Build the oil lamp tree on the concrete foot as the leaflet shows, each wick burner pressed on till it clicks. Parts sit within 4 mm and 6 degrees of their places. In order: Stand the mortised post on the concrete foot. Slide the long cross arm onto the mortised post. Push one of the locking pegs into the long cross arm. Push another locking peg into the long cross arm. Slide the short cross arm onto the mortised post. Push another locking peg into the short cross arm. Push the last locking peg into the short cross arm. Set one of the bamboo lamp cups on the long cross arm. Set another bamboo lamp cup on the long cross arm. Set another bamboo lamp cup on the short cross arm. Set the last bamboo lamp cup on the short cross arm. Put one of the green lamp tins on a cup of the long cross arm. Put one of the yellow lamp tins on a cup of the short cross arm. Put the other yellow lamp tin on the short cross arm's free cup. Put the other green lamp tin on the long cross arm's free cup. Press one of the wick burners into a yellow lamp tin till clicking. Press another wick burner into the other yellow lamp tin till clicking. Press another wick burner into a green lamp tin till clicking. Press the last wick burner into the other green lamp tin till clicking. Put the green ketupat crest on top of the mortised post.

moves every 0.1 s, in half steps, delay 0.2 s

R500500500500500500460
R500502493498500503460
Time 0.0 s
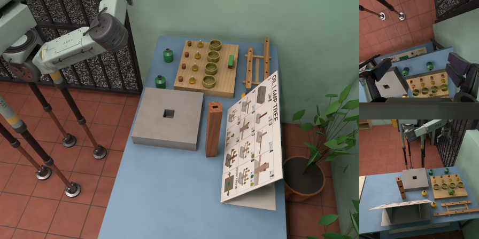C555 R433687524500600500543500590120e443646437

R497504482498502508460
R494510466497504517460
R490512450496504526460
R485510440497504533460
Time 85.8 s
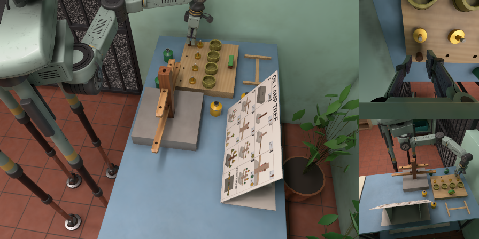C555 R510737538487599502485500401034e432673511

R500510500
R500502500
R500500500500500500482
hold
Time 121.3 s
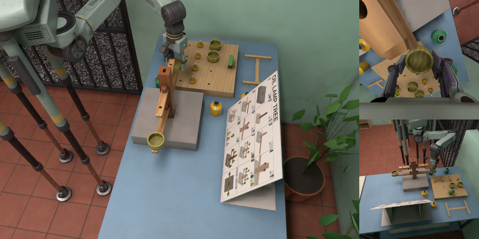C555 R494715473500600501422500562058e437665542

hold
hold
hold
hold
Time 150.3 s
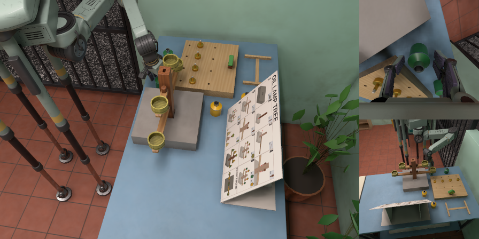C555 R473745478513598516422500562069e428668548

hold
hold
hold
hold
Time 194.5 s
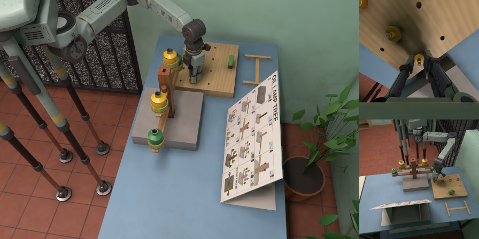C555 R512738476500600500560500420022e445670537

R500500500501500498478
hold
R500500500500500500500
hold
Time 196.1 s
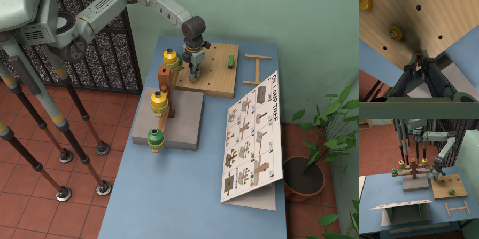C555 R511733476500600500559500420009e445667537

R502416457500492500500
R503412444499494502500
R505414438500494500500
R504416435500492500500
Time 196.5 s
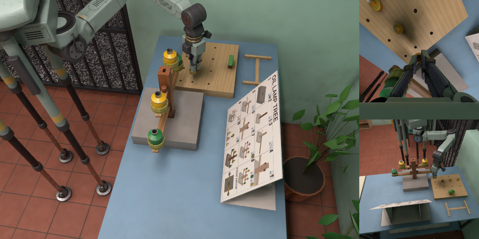C555 R512716470501600500562499422009e447660534

R499420434500492500500
R499420432500494500500
R495422430500494500500
R489424428500492500500
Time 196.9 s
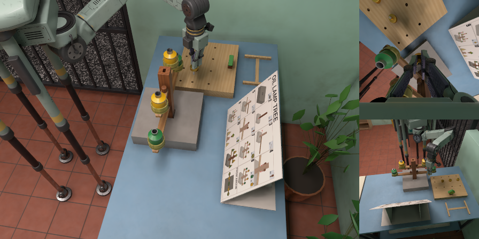C555 R512697456500600500566500425009e453649523

R480428428500492500500
R474432426500494500500e522482448
R464434423499494502500e526494448
R458442426499494502500e515482448
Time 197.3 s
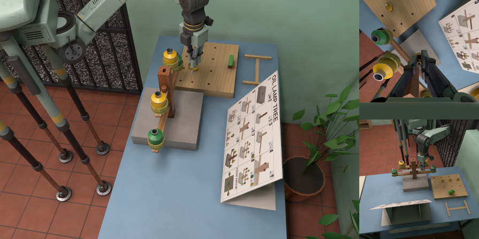C555 R510681441500600500570500429009e456640511

R449446425500492500500e503468448
R442450426500492500500e507478449
R437458425500494500500e514490450
R435464429499494502500e508486451
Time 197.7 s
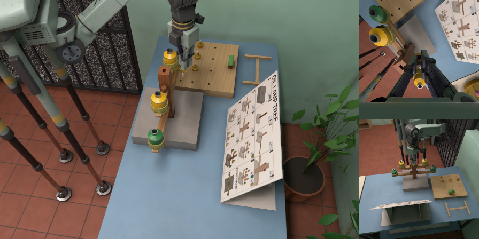C555 R501667424500600500574500433009e460635499

R440470436499494502500e504486454
R448476446500494500500e512500456
R466490463e513508470
R478500478
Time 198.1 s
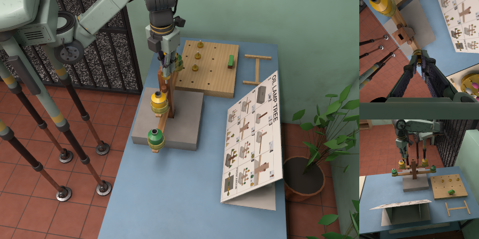C555 R487659408500600500577500436009e462632488

R490508489
R498514496
hold
hold
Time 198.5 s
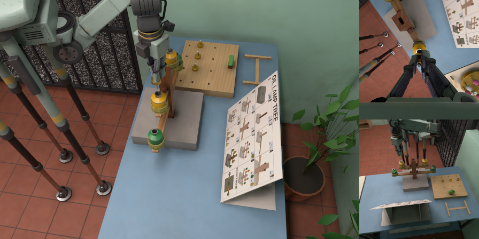C555 R482658403500600500578500437009e463633483

hold
hold
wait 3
R500514500501498503500
R500528500
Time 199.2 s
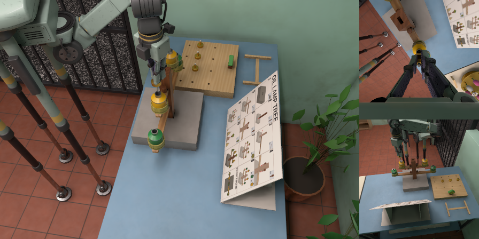C555 R482659403500600500578500437009e464633484

R500540500501500503500
R500544500
R500540500
R500532500
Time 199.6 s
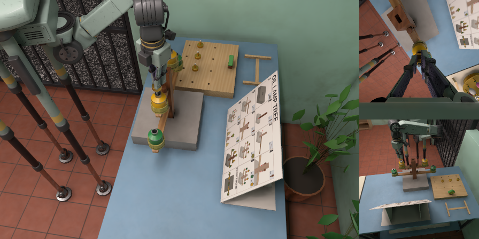C555 R482666403498600501578502438009e465635485

R500522500
R500516500
R499510497503500499500
R500506493505500499500
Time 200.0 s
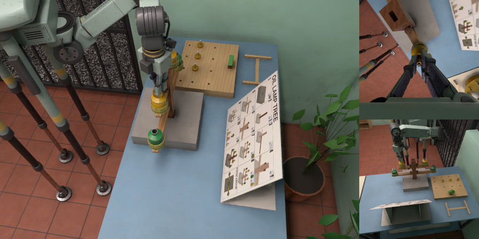C555 R482672403498600501578502438009e466638487

R499504490507500500500
R498506487505500499500
R499512490504500500500e506506485
R499520495503500499500e508512491
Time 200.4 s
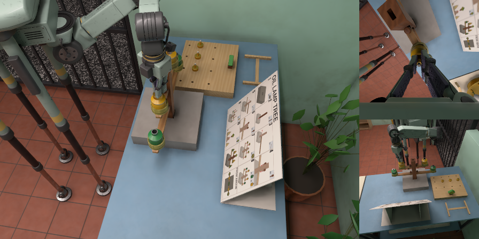C555 R482674401499600504578504438009e467638484

R501524498503500499500
R501530498
R503534499503500502500
R502536501
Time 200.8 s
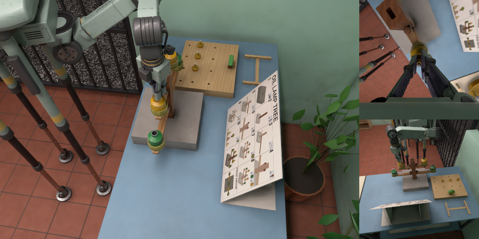C555 R481675400500600506578504438009e467639482

hold
hold
R503524502
R505512503502500501500
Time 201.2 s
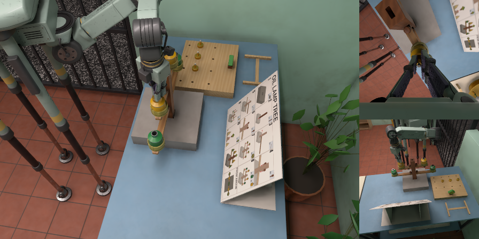C555 R481675399500600506578504438009e468639481

R504502505499500502500
R503494507497500501500
R503492511496500500500
R502492513495500501500
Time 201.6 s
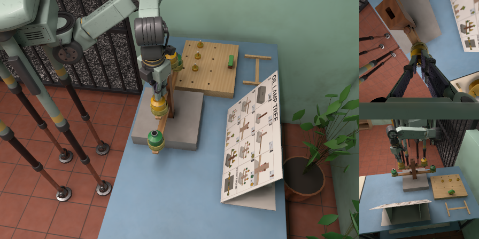C555 R481675400499600506578505438009e467639482

R501494510495500501500
R500496507495500501500
R501494505
R501490503
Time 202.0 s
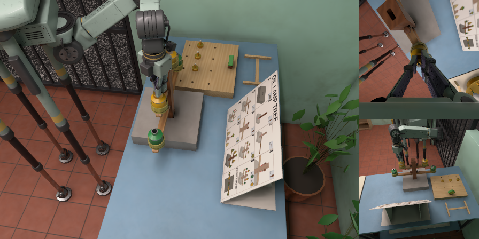C555 R482673402498600502578502438009e467639485

R500490500
R499492497
R500496500
hold
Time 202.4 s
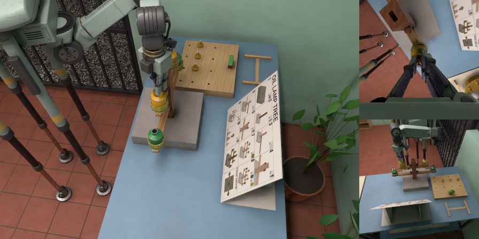C555 R482672403498600501578502438009e466639486

R500500500
hold
hold
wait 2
R500506500498500499500
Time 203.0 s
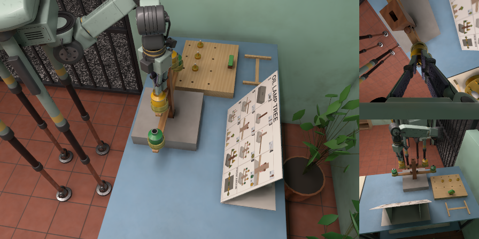C555 R482671402498600501578502438009e466638486

R500512500
R502512501498500499500
R502510501498500499513
R500506500
hold
